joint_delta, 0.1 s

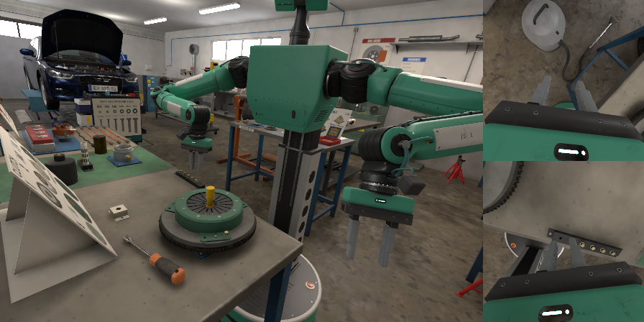R joints 53 54 -82 134 -122 89 57, 365 -200 95, 2 0 -100, 37 -93 0, 22. L joints 50 80 -66 120 57 -72 -110, 499 455 154, 30 15 -94, 43 -90 -1, 46. Torso joints 731. Base. Camera 948 489 445, -74 -59 -33, -64 76 9

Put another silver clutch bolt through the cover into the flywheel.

R466544484510463464482500 L500499500499500499499500 B500500500
